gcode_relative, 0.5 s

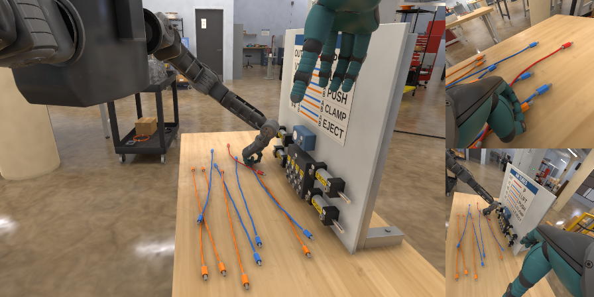R 512 -244 513, -17 7 -98, 39 92 0, 96, tips 15 -12 123, 21 106 124, 4 106 125, -13 107 122. L 343 555 4, 17 29 -94, 97 14 22, 0, tips 17 -37 109, 21 -46 101, 6 -44 71, -10 -41 63. Base. Camera 478 -629 575, -22 90 -38, 97 24 0

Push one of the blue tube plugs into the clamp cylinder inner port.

T2 G91 G1 X-15.5 Y-4.2 Z47.3 A0.2 B-1.2 C-12.3 S0.0
T2 M100 (thumb) -0.3 -3.4 -2.2
T2 M100 (index) -0.3 2.4 -1.4
T2 M100 (ring) 0.0 -0.1 -0.9
